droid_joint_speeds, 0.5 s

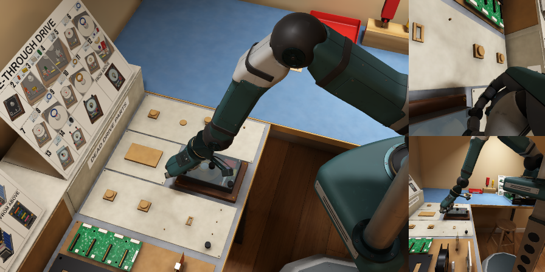R joints -54 54 108 -16 -45, 385 431 44, 39 -18 -90, 1 98 -19, 5, tips 17 32 106, 18 59 107, 7 43 74. Torso joints 740. Base. Camera -340 606 1145, 59 -19 -79, -31 -95 0

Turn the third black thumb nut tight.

[0.02, 0.00, -0.10, 0.23, 0.46, 1.00, 0.002, 0.012, -0.006, 0.002, -0.013, -0.006, 0.000, 0.000, -0.007, 0.000, 0.000, 0.000, 0.000]
